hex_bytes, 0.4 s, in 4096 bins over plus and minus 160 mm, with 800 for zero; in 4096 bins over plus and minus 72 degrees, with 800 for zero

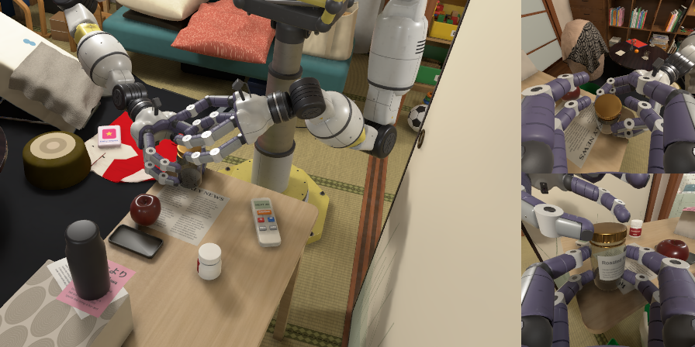R -122 936 1089, 63 17 -76, -77 0 -63, 63, tips 30 -45 234, 29 43 234, -29 44 234, -29 -44 234. L -122 817 1084, -92 39 -7, -8 0 100, 79, tips 30 52 234, 29 -52 234, -29 -52 234, -29 52 235. Camera 986, 6 65 76, 100 -9 0

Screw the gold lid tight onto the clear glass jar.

8007FF7FF800800800C35800800800800800800800800800800800800A2E727A918146B27409BC800800800800800800800800800800800800
